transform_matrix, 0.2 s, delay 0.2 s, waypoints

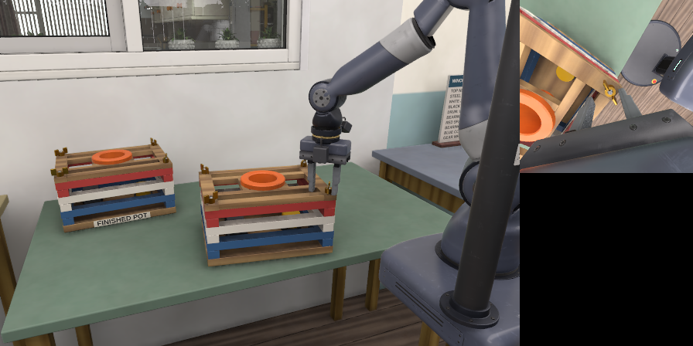R 333 217 183, 0 -1 -100, -72 -70 1, 46. Base. Camera -453 674 549, 88 -33 -34, -35 -94 0
matrix: 0.696 -0.718 -0.001 0.333 -0.718 -0.696 -0.008 0.217 0.005 0.006 -1.000 0.183; gripper: 0.046
base: 0.000 0.000 0.000

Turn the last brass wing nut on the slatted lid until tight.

matrix: 0.694 -0.720 -0.001 0.334 -0.720 -0.694 -0.006 0.202 0.003 0.004 -1.000 0.183
